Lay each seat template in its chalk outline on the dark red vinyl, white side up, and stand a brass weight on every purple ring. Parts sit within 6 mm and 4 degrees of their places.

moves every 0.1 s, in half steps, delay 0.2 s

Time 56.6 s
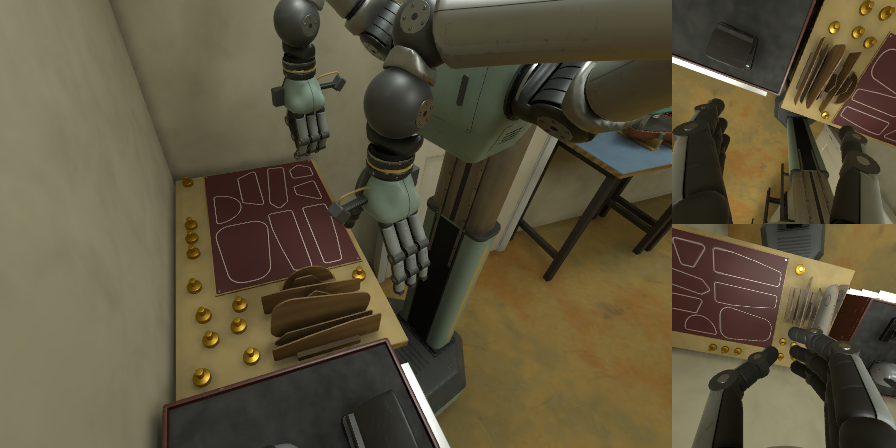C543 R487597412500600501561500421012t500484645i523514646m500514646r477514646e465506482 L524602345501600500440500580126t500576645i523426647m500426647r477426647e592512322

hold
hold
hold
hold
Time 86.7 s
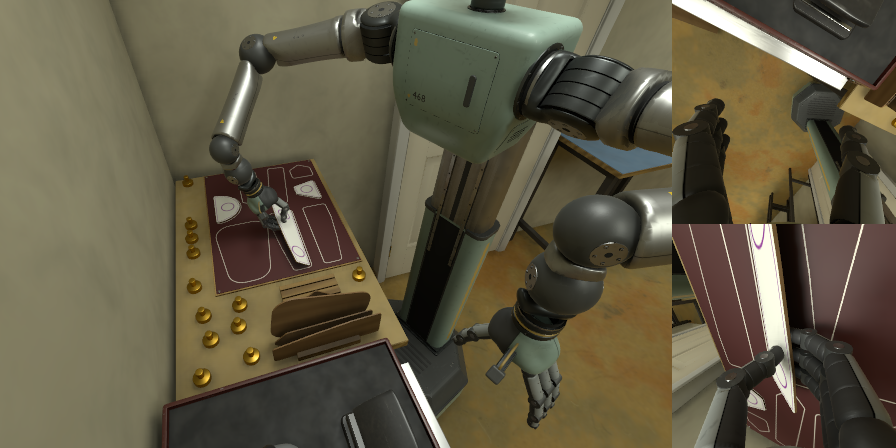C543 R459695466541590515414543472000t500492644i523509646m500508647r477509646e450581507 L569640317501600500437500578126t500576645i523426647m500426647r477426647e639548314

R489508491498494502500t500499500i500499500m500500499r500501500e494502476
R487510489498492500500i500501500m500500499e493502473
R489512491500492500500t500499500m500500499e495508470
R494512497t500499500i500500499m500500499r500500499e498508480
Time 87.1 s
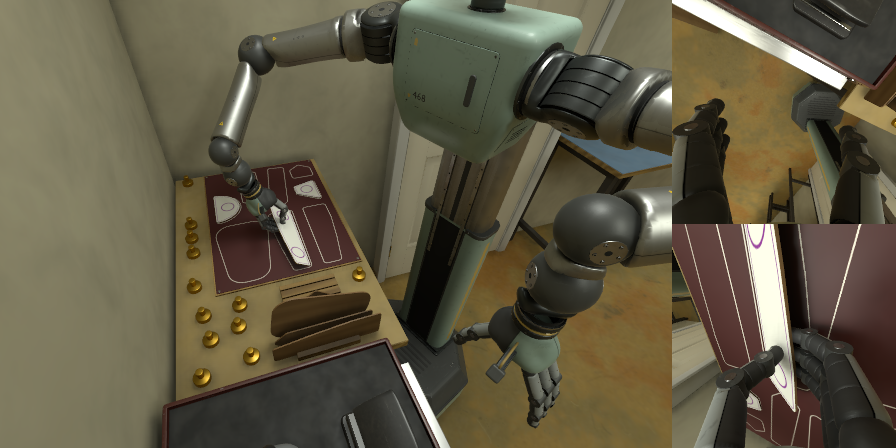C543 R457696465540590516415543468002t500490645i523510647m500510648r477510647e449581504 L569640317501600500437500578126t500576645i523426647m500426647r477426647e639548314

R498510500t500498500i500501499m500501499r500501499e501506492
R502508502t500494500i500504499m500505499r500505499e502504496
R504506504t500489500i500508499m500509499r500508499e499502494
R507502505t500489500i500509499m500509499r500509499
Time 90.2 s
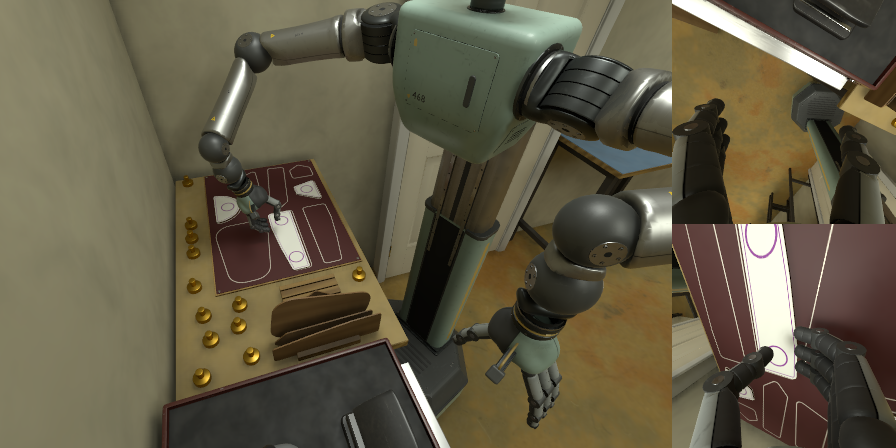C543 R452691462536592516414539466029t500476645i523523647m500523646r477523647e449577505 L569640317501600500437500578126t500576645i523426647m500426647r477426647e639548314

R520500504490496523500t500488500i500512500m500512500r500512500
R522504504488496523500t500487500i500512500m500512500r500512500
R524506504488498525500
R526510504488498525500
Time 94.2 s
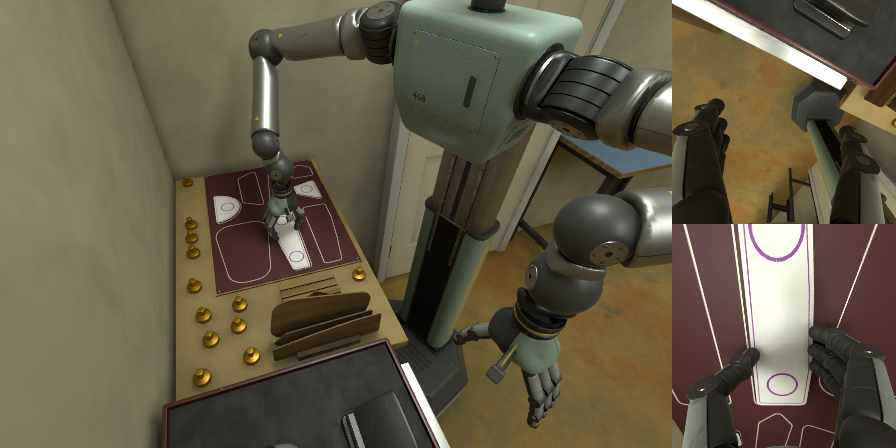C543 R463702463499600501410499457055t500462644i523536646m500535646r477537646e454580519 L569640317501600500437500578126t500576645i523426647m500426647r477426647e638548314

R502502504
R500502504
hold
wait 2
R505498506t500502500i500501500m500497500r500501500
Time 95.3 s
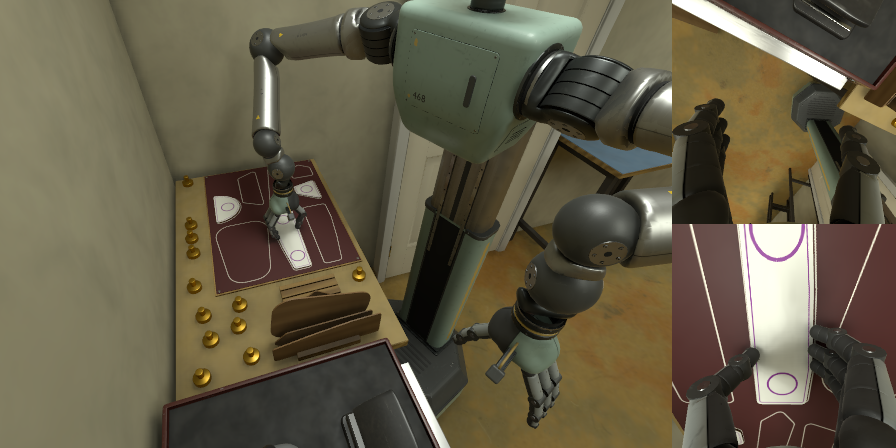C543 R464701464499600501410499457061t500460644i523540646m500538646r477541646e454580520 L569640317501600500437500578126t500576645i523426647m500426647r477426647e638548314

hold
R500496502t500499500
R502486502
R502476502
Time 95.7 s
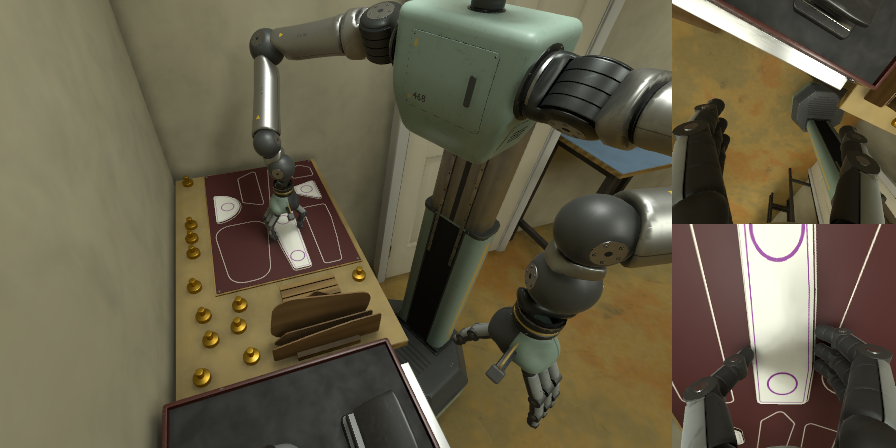C543 R464701464499600501410499457070t500455645i523543646m500543646r477543646e454580520 L569640317501600500437500578126t500576645i523426647m500426647r477426647e638548314

R500462502
R500454500500498500500
R502470500
R502490500
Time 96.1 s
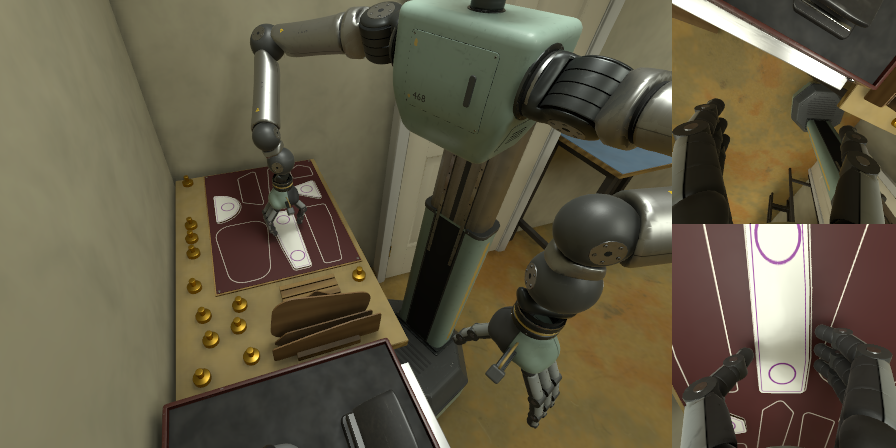C543 R464694464499600501410499457071t500455645i523543646m500543646r477543646e455577523 L569640317501600500437500578126t500576645i523426647m500426647r477426647e639548314

hold
hold
R504482496500496500500t500503500i500496500m500496500r500496500
R507466487498490502500t500507500i500493500m500493500r500493500
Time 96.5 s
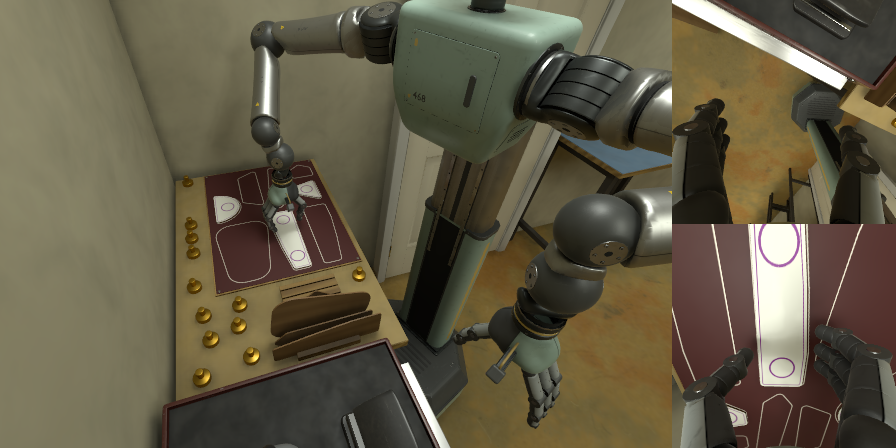C543 R464693464499600501410499457071t500455645i523543646m500543646r477543646e455576523 L569640317501600500437500578126t500576645i523426647m500426647r477426647e638548314

R515458466497476506500t500510500i500490500m500490500r500490500
R523456448495464511500t500512500i500489500m500489500r500489500
R528462435491456511500t500512500i500488500m500488500r500488500e482496456
R529472429491452511500t500512500i500488500m500488500r500488500
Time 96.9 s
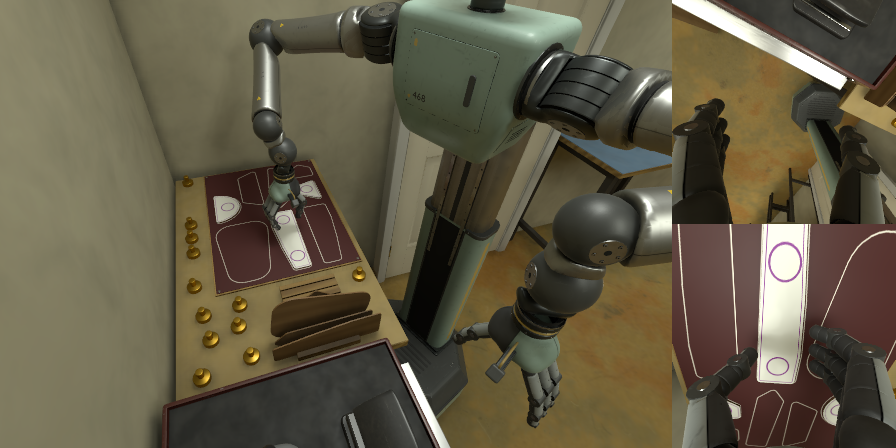C543 R466684457495600498419495442053t500463645i523534646m500534647r477534646e454575520 L569640317501600500437500578126t500576645i523426647m500426647r477426647e638548314

R529478427489450509500t500512500i500488500m500488500r500488500
R529484429489450509500t500512500i500489500m500489500r500488500
R529486429487450507500t500511500i500495500m500495500r500495500
R531488425487450507500t500506500i500495500m500495500r500495500
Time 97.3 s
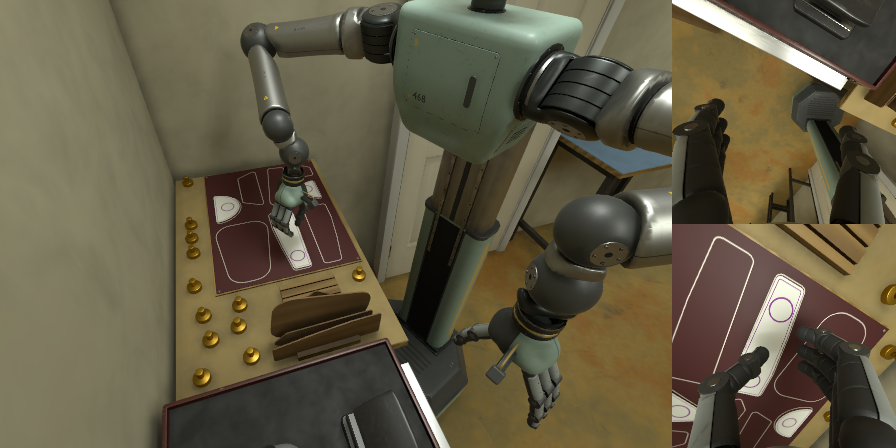C543 R472680440490599487446484417025t500477645i523520647m500520647r477520647e450576511 L569640317501600500437500578126t500576645i523426647m500426647r477426647e638548314

R529492425486450505500t500501500i500499500m500499500r500499500e490504457
R529494423486450503500t500504498i500497499m500497499r500497499e492506459
R529496423484452502500t500502500i500499500m500499500r500499500e494506462
R531498423484452502500t500502500
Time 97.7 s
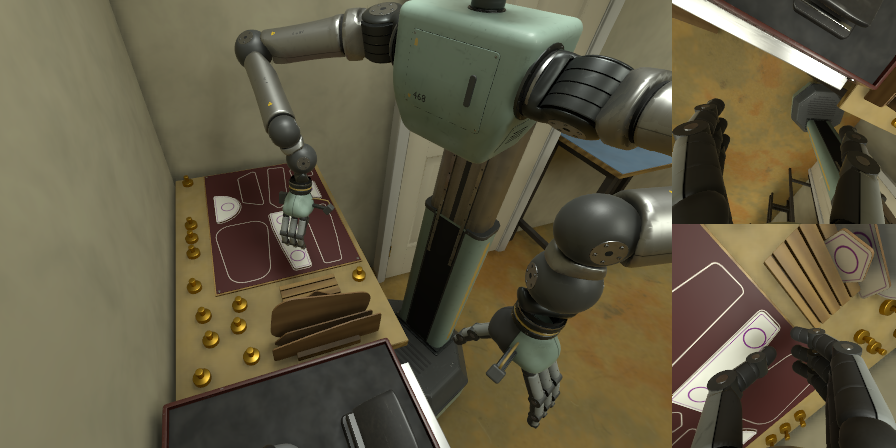C543 R478678423494597475481474405016t500482645i523516646m500516646r477516646e448577501 L569640317501600500437500578126t500576645i523426647m500426647r477426647e638548314

R529500421486454501500t500504499i500499500m500498500r500498500
R531504421486456499500t500507497i500496499m500496499r500496499
R530506419488460497500t500499500i500501500m500499500r500501500
R529510421490466497500t500498501i500500501r500500501e502514436
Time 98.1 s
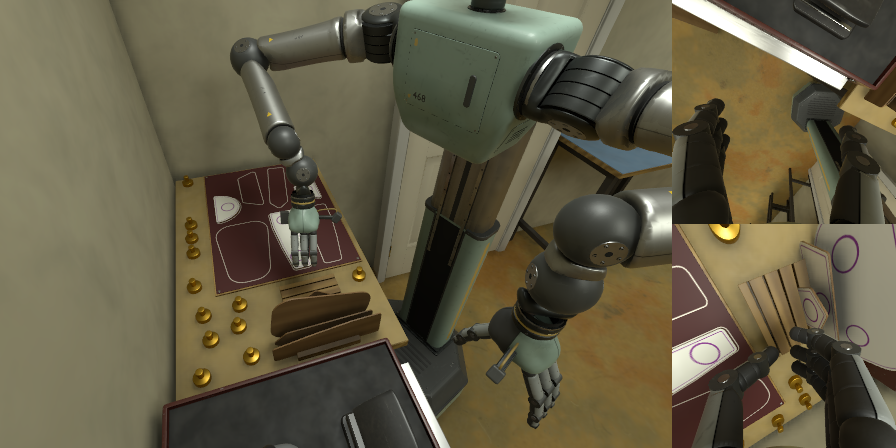C543 R485679405505593465514464408009t500487644i523514646m500514646r477514646e447580491 L569640317501600500437500578126t500576645i523426647m500426647r477426647e639548314

R524520437492478499500i500500501r500501501e505516443
R518528456496490498500
R510532479
R502532496
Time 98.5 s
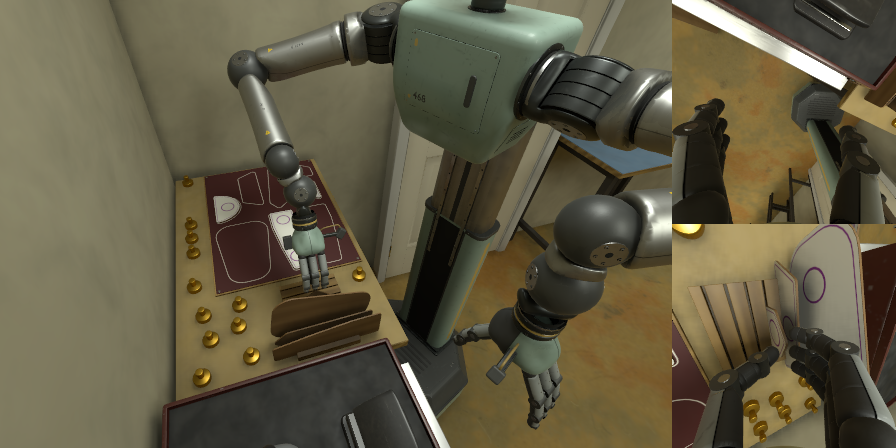C543 R490683390513591461529459413011t500485644i523514647m500514646r477515647e448584479 L569640316501600500437500578126t500576645i523426647m500426647r477426647e639548314

R500534504
R500530504
R500518502
hold
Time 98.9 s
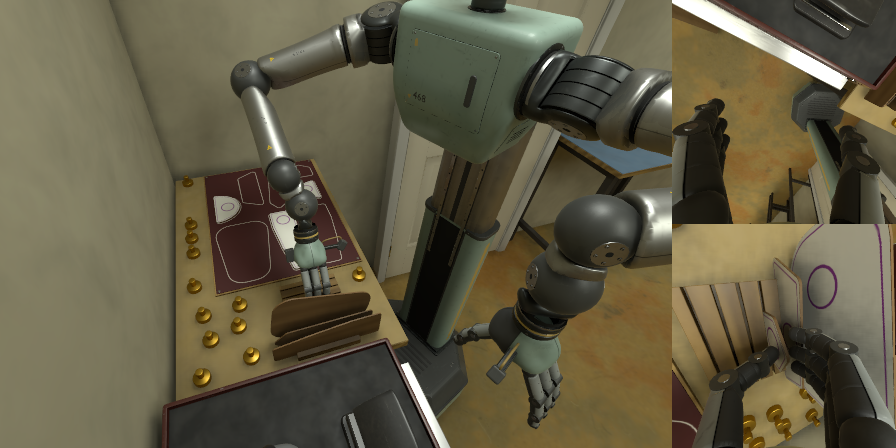C543 R490690389514591461529459414011t500485645i523514647m500514646r477515647e450589477 L569640317501600500437500578126t500576645i523426647m500426647r477426647e639548314

hold
hold
hold
hold
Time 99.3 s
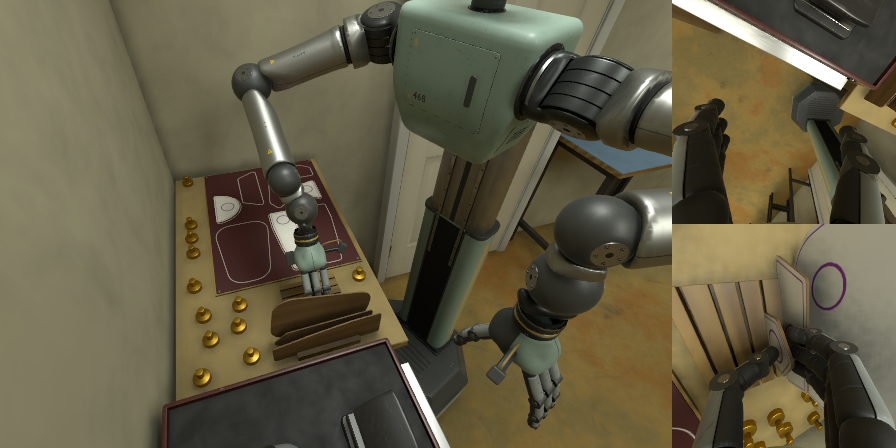C543 R491691389513591461529459414011t500485645i523514647m500514646r477515647e450589477 L569640317501600500437500578126t500576645i523426647m500426647r477426647e639548314

R498498504
hold
R498498504
hold
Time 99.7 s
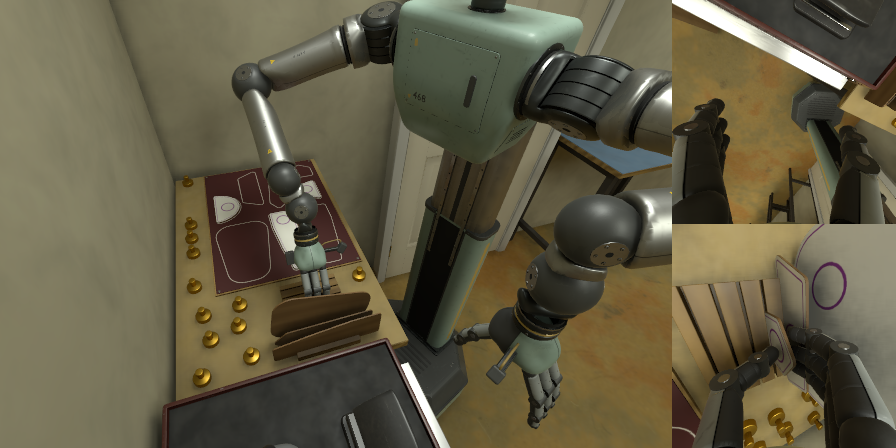C543 R490691390513591461529459414011t500485645i523514647m500514646r477515647e450589477 L569640317501600500437500578126t500576645i523426647m500426647r477426647e639548314

hold
hold
hold
hold
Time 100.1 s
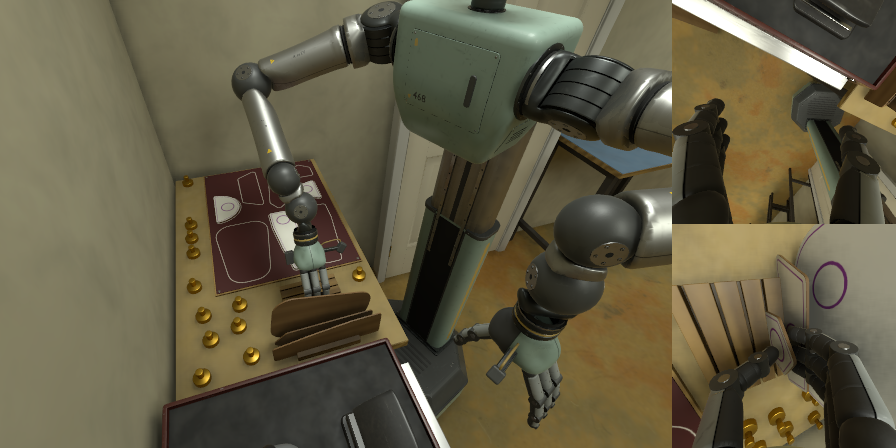C543 R490691390513591461529459414011t500485645i523514647m500514646r477515647e450589478 L569640317501600500437500578126t500576645i523426647m500426647r477426647e639548314

hold
hold
hold
hold
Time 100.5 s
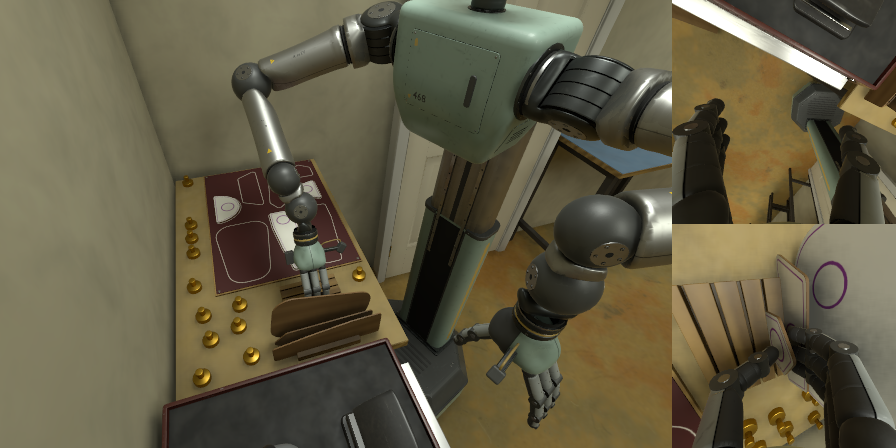C543 R490691390513591461529459414011t500485645i523514647m500514646r477515647e450589478 L569640317501600500437500578126t500576645i523426647m500426647r477426647e639548314

hold
hold
Rt500502500i500496499m500497500r500496499
Rt500504500i500494499m500496500r500494499
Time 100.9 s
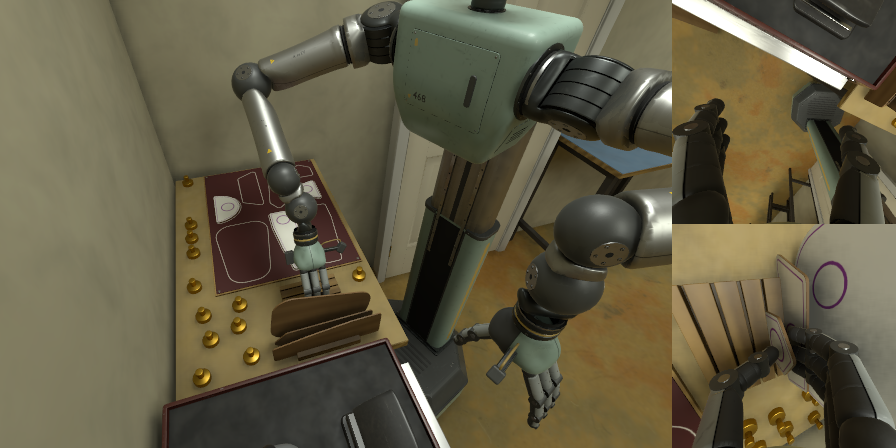C543 R490691390513591461529459414011t500485645i523514647m500514646r477515647e450589478 L569640317501600500437500578126t500576645i523426647m500426647r477426647e639548314

Ri500495500m500495500r500494500
Rt500504500i500496500m500495500r500495500
Rt500504500i500496500m500495500r500495500
Rt500499500i500495500m500495500r500495500
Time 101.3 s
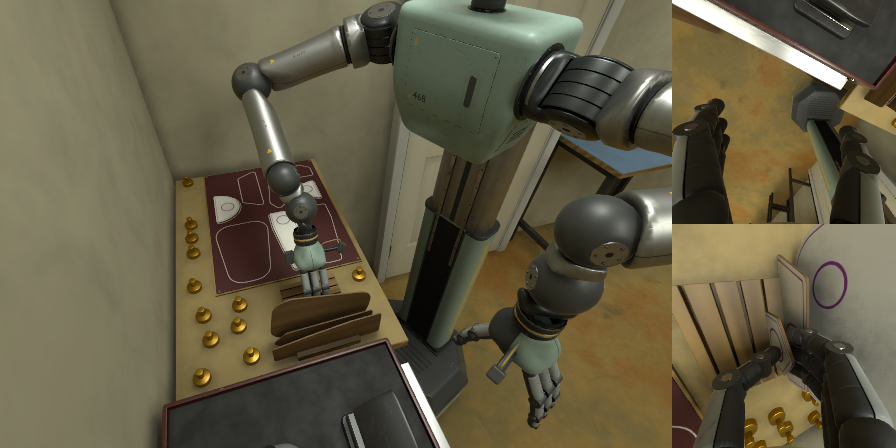C543 R490691390513591461529459414003t500488645i523509647m500509647r477509647e450589478 L569640317501600500437500578126t500576645i523426647m500426647r477426647e639548314

Rt500504498i500498499m500499499r500498499
Rt500509496i500497498m500497498r500497498
Rt500514494i500496497m500496497r500496497
Rt500512494r500495497
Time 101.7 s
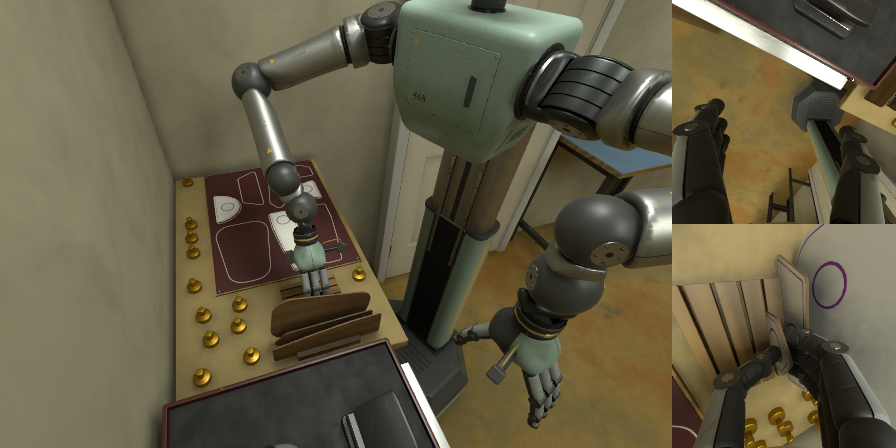C543 R490691390513591461529459414000t500489644i523507646m500507646r477507647e450589478 L569640317501600500437500578126t500576645i523426647m500426647r477426647e639548314

R502484502i500494498m500494498r500493497
R502458502t500511495
R498440522e486460521
R492444563500502500500
R487458600504508502500
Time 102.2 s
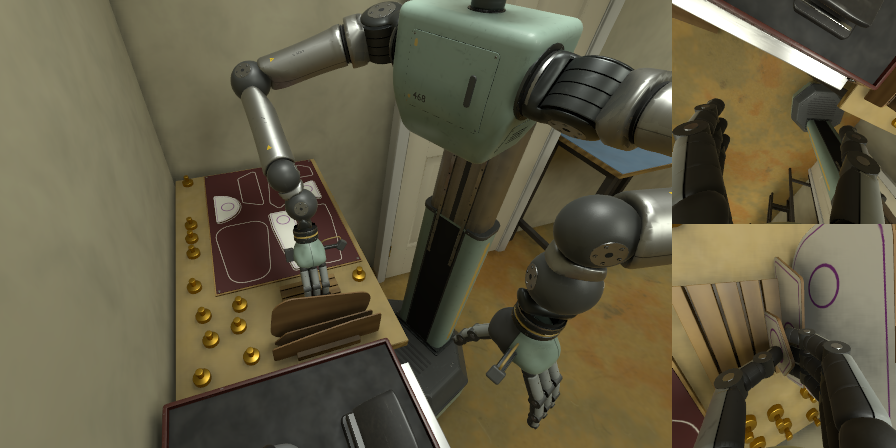C543 R490685390513591461529459414000t500490644i523507646m500507646r477507646e448584480 L569640317501600500437500578126t500576645i523426647m500426647r477426647e639548314

R485470620508516501500
R486480624512524503500
R484488624514530503500e512474587
R486492622518534502500
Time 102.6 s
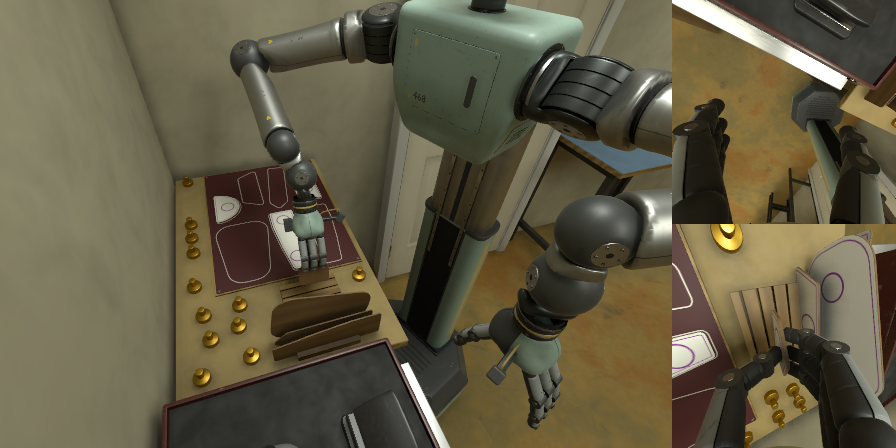C543 R487677411509593464522463410000t500490644i523507646m500507646r477506646e448578501 L569640317501600500437500578126t500576645i523426647m500426647r477426647e639548314

R485494620520538500500
R486496622520540500500
R484496622522542498500
R484498624522542496500
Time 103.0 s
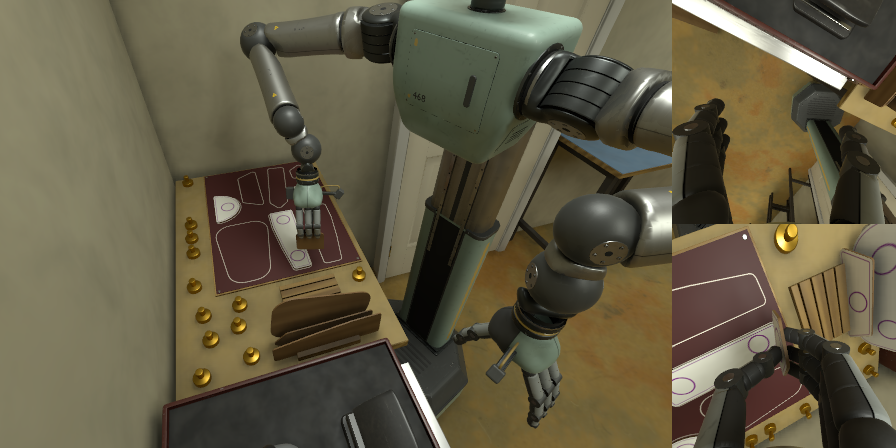C543 R484675438500597475497475403000t500490644i523507646m500507646r477506646e453573520 L569640317501600500437500578126t500576645i523426647m500426647r477426647e639548314

R484500622522544496500
R486502622524544494500
R484502622523544490500
R482504622521546488500
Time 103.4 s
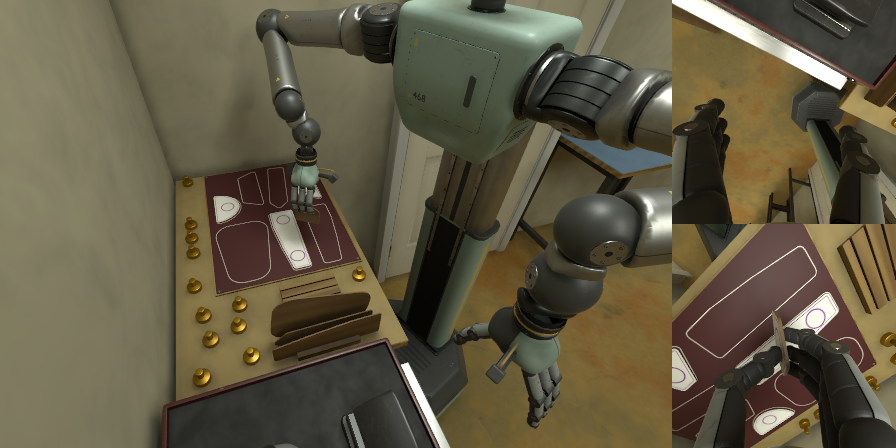C543 R480675465497600492465491407000t500490644i523507646m500507646r477506646e462569537 L569640317501600500437500578126t500576645i523426647m500426647r477426647e638548314

R481506620519546488500
R482508622519546486500i500494497m500495497r500495498
R482508622519546484500
R481510620516544482500e554488539
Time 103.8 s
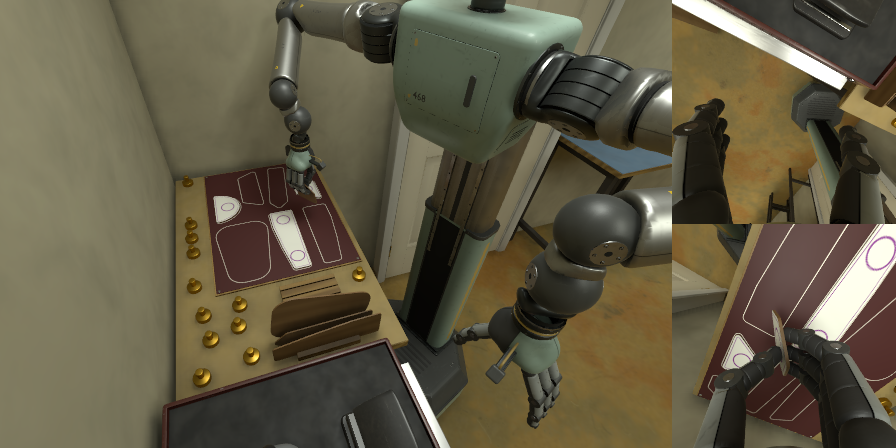C543 R476676492506600507435509424000t500490644i523507646m500507646r477506646e476564552 L569640317501600500437500578126t500576645i523426647m500426647r477426647e638548314

R482514622514544481500e547492534
R481516620512544481500e536496523
R482520624512544481500
R482526622510542481500
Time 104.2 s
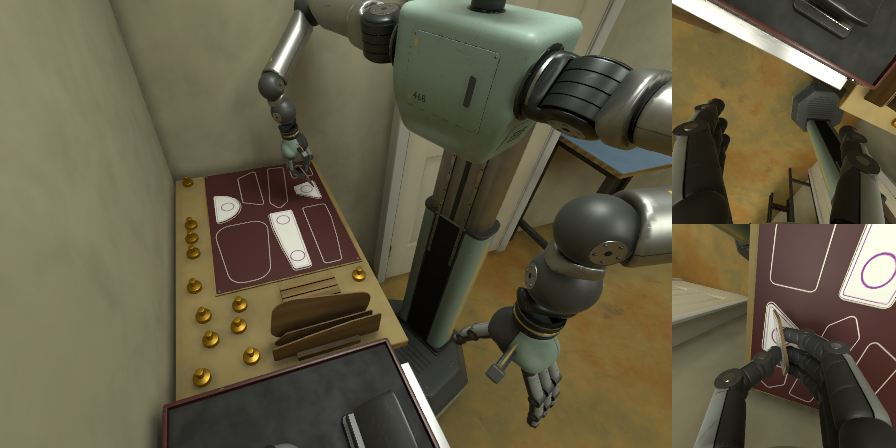C543 R473678519523596513416526452000t500490644i523506646m500507646r477507646e486562559 L569640317501600500437500578126t500576645i523426647m500426647r477426647e638548314

R481532620506538481500
R484540606505532485500
R489550579503518494500
R490550547502508498500
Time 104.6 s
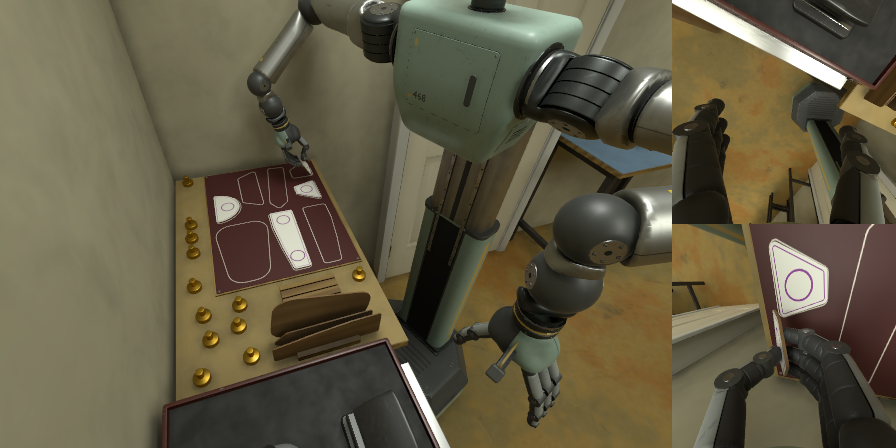C543 R470684545540591508411541481000t500490644i523506646m500507646r477507646e483563557 L569640317501600500437500578126t500576645i523426647m500426647r477426647e638548314

R488542517
R490528501
R496512498
hold
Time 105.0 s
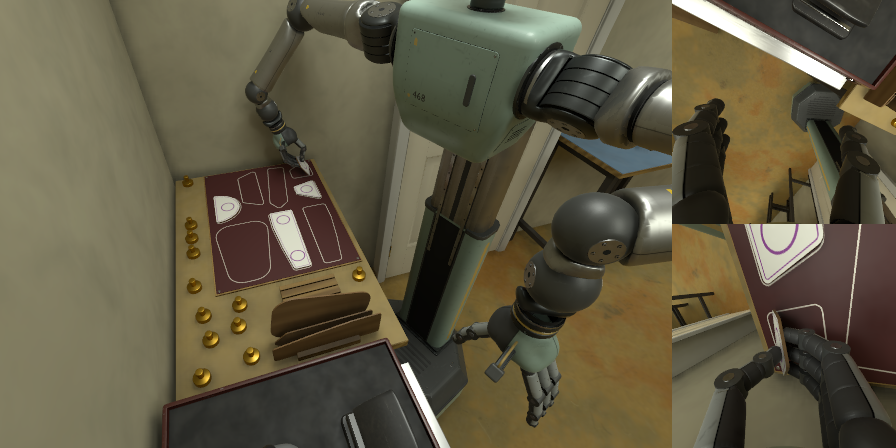C543 R467694553543590506411544487000t500490644i523507646m500507646r477507646e476566552 L569640317501600500437500578126t500576645i523426647m500426647r477426647e638548314

hold
R504500500
R502502498t500505498i500496499m500496499r500496499
R500506496t500501500i500499500m500499500r500499500
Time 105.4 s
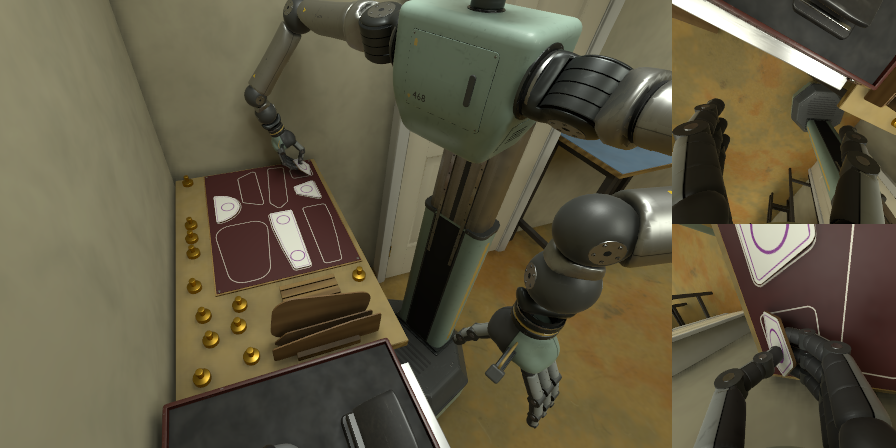C543 R466695553543590507411543487000t500491644i523507646m500507646r477507646e476566551 L569640317501600500437500578126t500576645i523426647m500426647r477426647e638548314

R498510496502498502500t500499500i500501500m500501500r500501500
R496512496
R498512496500498500500t500499500i500500499m500500499r500500499
R498512498t500498500i500500499m500500499r500500499
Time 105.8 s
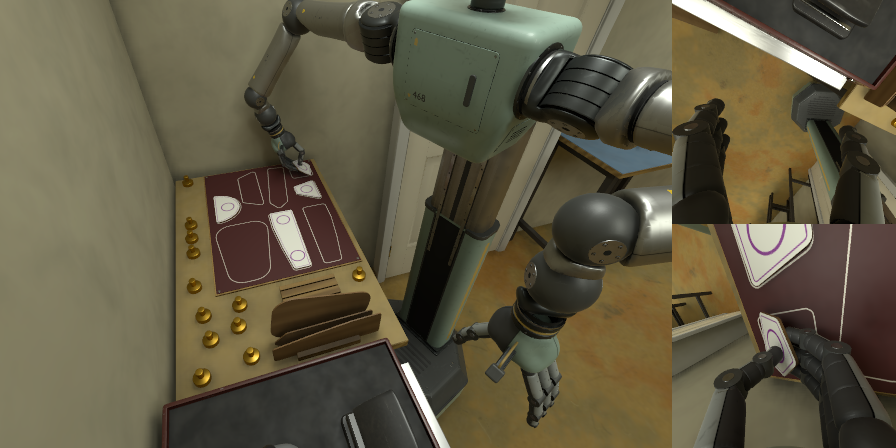C543 R465696552542590508411543487002t500490644i523509647m500510647r477510647e474567550 L569640317501600500437500578126t500576645i523426647m500426647r477426647e638548314

R500510500t500495500i500504499m500504499r500503499
R504506502t500490501i500509499m500508499r500509499
R506504501t500488501i500510499m500509499r500509499
R508500501t500491501i500506500m500505500r500506500
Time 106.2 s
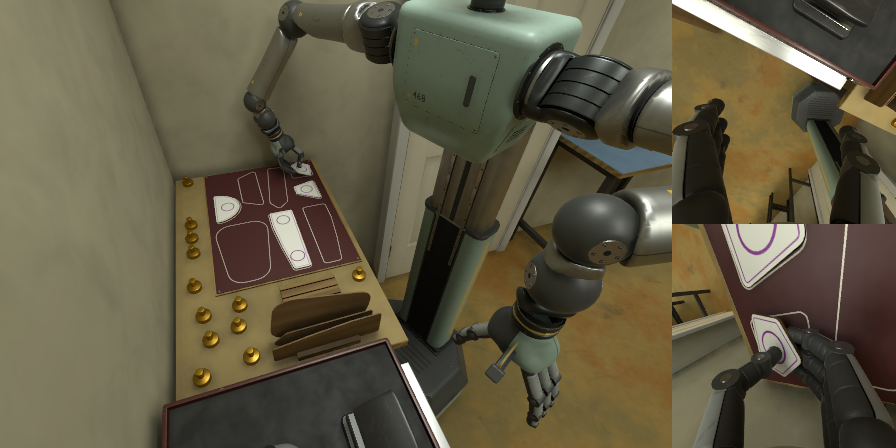C543 R465699552543590508411543486008t500487643i523512646m500512646r477512647e472569548 L569640317501600500437500578126t500576645i523426647m500426647r477426647e638548314

R508496501t500498501i500501501m500501501r500501501
R506496501
R502498500t500502500r500499500
R496498498
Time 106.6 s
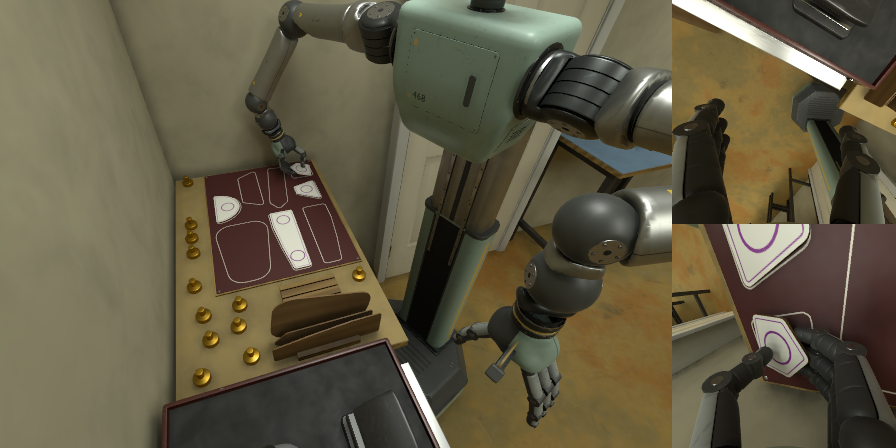C543 R466699552542590508411543486023t500478645i523519646m500519646r477519647e473568548 L569640317501600500437500578126t500576645i523426647m500426647r477426647e638548314

R488498497t500501500
R484498498
R484494498
R486484497
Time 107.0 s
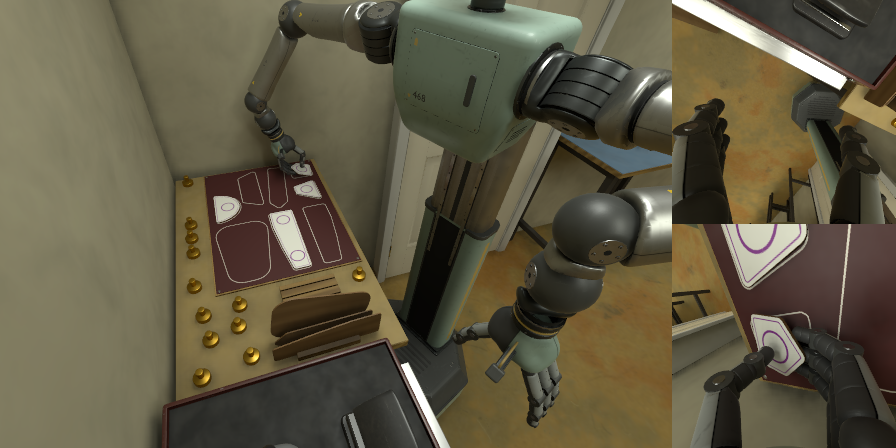C543 R464699552542590508411543486021t500480645i523518647m500518647r477518647e472569547 L569640317501600500437500578126t500576645i523426647m500426647r477426647e638548314

R492474499
R496462500
R498464500
R500480500
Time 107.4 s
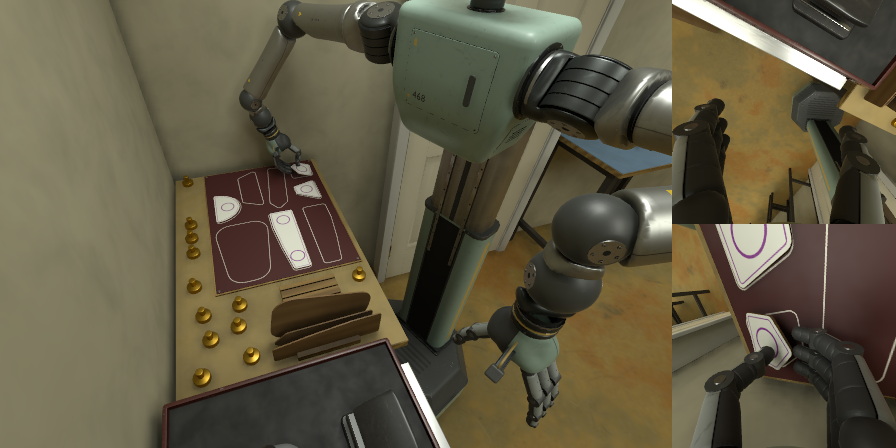C543 R461695552542590508411543486020t500480645i523518647m500518647r477518647e473567549 L569640317501600500437500578126t500576645i523426647m500426647r477426647e638548314

R502494500
hold
hold
hold
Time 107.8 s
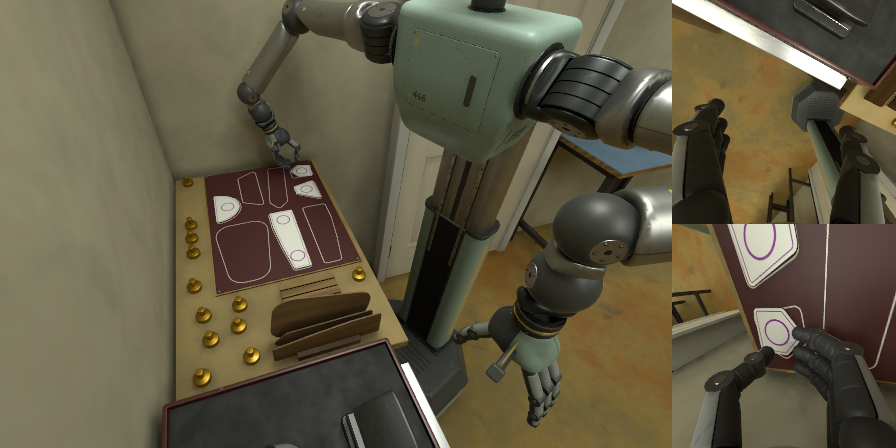C543 R461691552542590508411543486020t500480645i523518647m500518647r477518647e475566550 L569640317501600500437500578126t500576645i523426647m500426647r477426647e638548314

hold
R506498497
hold
hold
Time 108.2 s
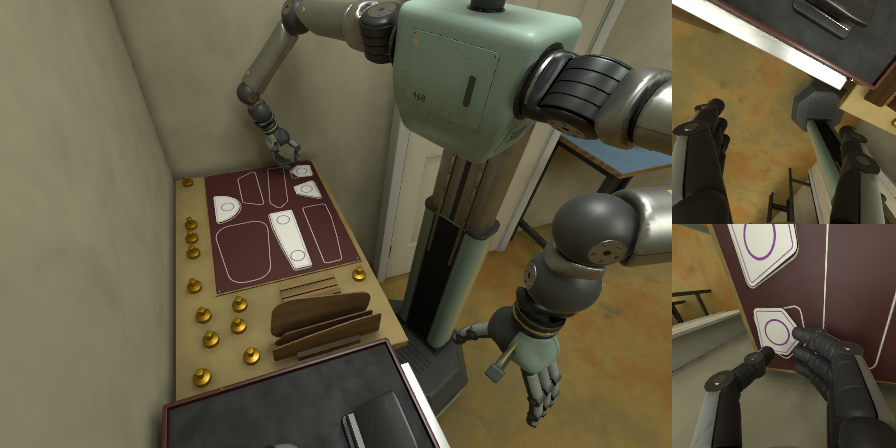C543 R461692551542590508411543486020t500480645i523518647m500518647r477518647e475566550 L569640317501600500437500578126t500576645i523426647m500426647r477426647e638548314

hold
R504496500498488504500t500497500i500503500m500503500r500503500
R508492499499474508500t500494500i500507500m500507500r500507500
R512492501497460512500t500490500i500510500m500510500r500510500
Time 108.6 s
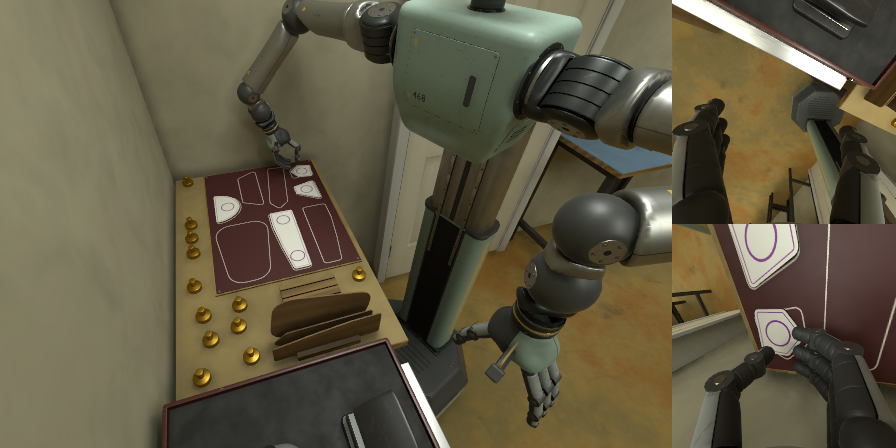C543 R461691551541591509411542483021t500480645i523519647m500518647r477519647e475566551 L569640317501600500437500578126t500576645i523426647m500426647r477426647e638548314

R514494501493450513500t500489500i500511500m500511500r500511500
R514496501493444513500t500488500i500511500m500511500r500511500
R514498501491442515500t500488500i500512500m500512500r500511500
R514498501489444513500t500488500i500512500m500512500r500512500
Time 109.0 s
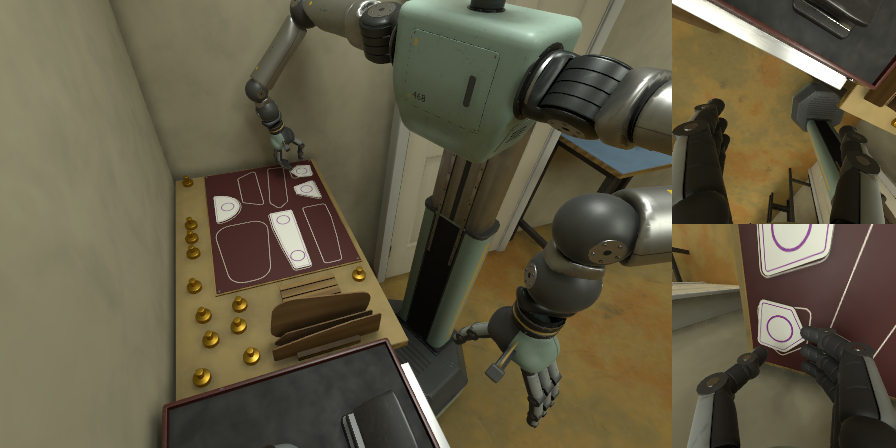C543 R463690552528594518420534451044t500468645i523531647m500531647r477531647e482562557 L569640317501600500437500578126t500576645i523426647m500426647r477426647e638548314

R516498502489444511500t500488500i500511500m500511500r500511500
R514500503487444511500
R514502503485442509500
R516502502485444507500
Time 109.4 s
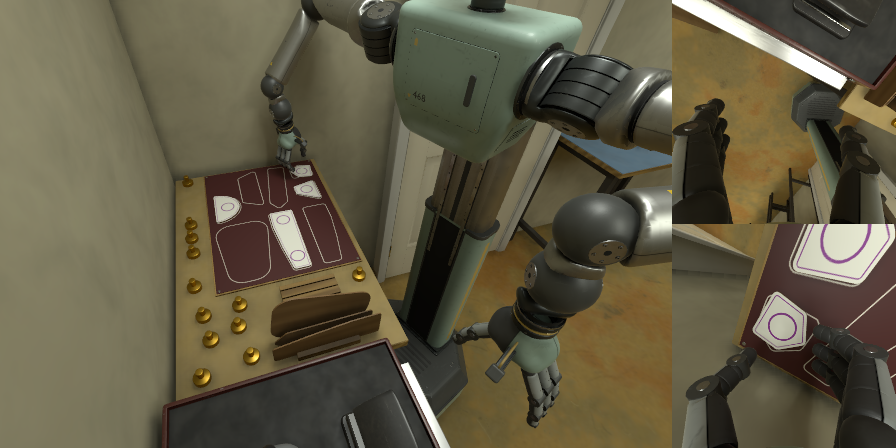C543 R466691552512598518446522419070t500456645i523543647m500543647r477543647e491558562 L569640317501600500437500578126t500576645i523426647m500426647r477426647e638548314

R516504502484442506500
R514506503484442504500
R515508505484444504500
R516514504484446502500
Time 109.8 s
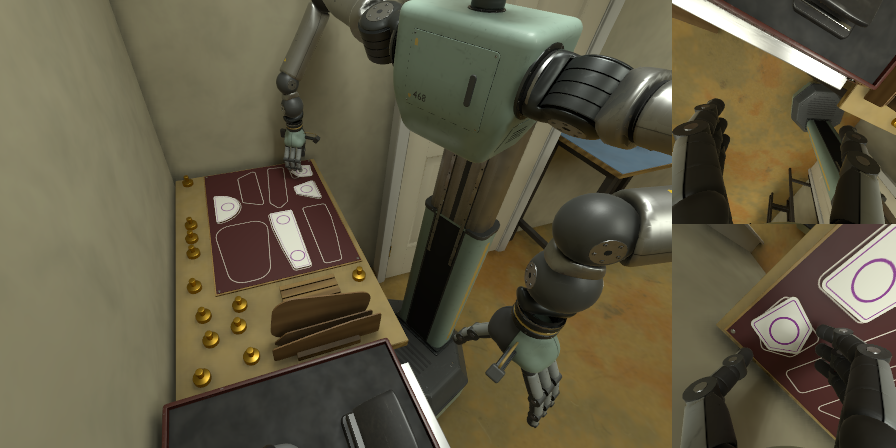C543 R468692552503600510485510402073t500454645i523545647m500545647r477544647e496553564 L569640317501600500437500578126t500576645i523426647m500426647r477426647e638548314

R518520504486452499500
R516528504492470499500
R510532501
R506526501e468514485
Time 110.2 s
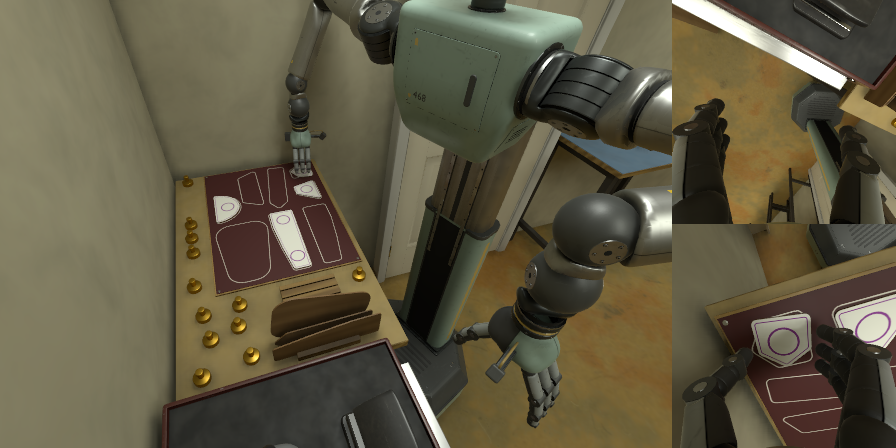C543 R471697553501600500518500402073t500454645i523545647m500545647r477545647e494553563 L569640317501600500437500578126t500576645i523426647m500426647r477426647e638548314

R504520502
R502510502
R502502500
hold
